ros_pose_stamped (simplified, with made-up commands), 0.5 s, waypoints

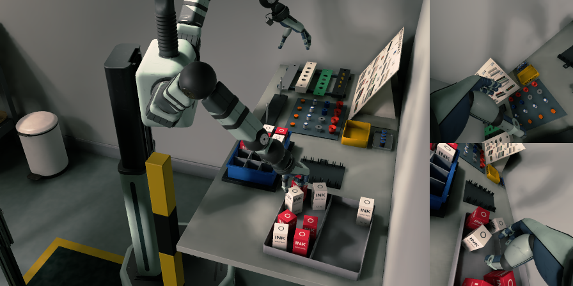R 462 -306 131, -1 0 -100, 84 54 -1, 27, tips 13 12 104, 13 66 105, 5 37 62, -8 33 55. L 469 226 345, 0 0 -100, -100 0 0, 81, tips 13 10 103, 18 -89 104, 3 -89 105, -11 -90 102. Base. Camera 359 -1401 1076, -10 81 -58, 99 10 -3
right_pose: {position: {x: 0.4621, y: -0.3064, z: 0.1314}, orientation: {x: -0.479, y: -0.878, z: 0.002, w: 0.003}}
right_gripper: {position: 0.0265}
right_thumb: {thumb_x: 0.0129, thumb_y: 0.0122, thumb_z: 0.1044}
right_index: {index_x: 0.0125, index_y: 0.0659, index_z: 0.1054}
right_middle: {middle_x: 0.0055, middle_y: 0.0367, middle_z: 0.0622}
right_ring: {ring_x: -0.0082, ring_y: 0.0334, ring_z: 0.0552}
left_pose: {position: {x: 0.4686, y: 0.2264, z: 0.3446}, orientation: {x: 0.707, y: -0.707, z: -0.001, w: 0.000}}
left_gripper: {position: 0.0806}
left_thumb: {thumb_x: 0.0126, thumb_y: 0.0103, thumb_z: 0.1033}
left_index: {index_x: 0.0177, index_y: -0.0890, index_z: 0.1043}
left_middle: {middle_x: 0.0034, middle_y: -0.0895, middle_z: 0.1053}
left_ring: {ring_x: -0.0106, ring_y: -0.0901, ring_z: 0.1021}
base: {forward: 0.0000, left: 0.0000, turn_left: 0.000}

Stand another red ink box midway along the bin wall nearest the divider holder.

right_pose: {position: {x: 0.5016, y: -0.3828, z: 0.1307}, orientation: {x: -0.715, y: -0.699, z: 0.000, w: -0.001}}
right_gripper: {position: 0.0264}
right_thumb: {thumb_x: 0.0131, thumb_y: 0.0118, thumb_z: 0.1044}
right_index: {index_x: 0.0125, index_y: 0.0657, index_z: 0.1054}
right_middle: {middle_x: 0.0055, middle_y: 0.0370, middle_z: 0.0618}
right_ring: {ring_x: -0.0082, ring_y: 0.0334, ring_z: 0.0553}
left_pose: {position: {x: 0.4687, y: 0.2264, z: 0.3446}, orientation: {x: 0.707, y: -0.707, z: 0.000, w: 0.001}}
base: {forward: 0.0001, left: 0.0000, turn_left: 0.000}
